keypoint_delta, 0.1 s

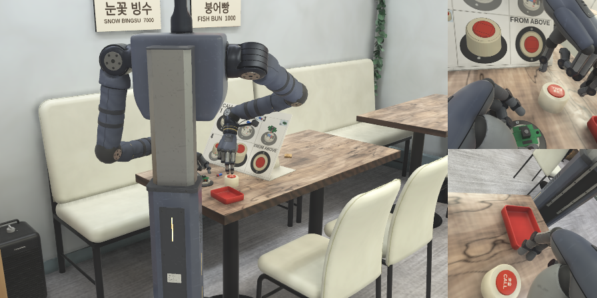R 28 636 1881, 0 100 0, -17 0 -98, 69, tips 15 5 125, 24 88 126, 7 89 126, -10 40 66, -21 39 60. L -89 667 1904, 52 68 -51, -72 4 -69, 27, tips 15 -18 124, 15 -76 126, 6 -44 74, -10 -40 66, -21 -39 60. Base. Camera 713, 0 28 96, 100 1 0

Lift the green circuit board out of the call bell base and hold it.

R500500500533500481467500519t500500500i500500500m500500500r500500499l500500500 L499515499497500497503500503t500500500i500500500m500500500r500501500l500501499 B500500500
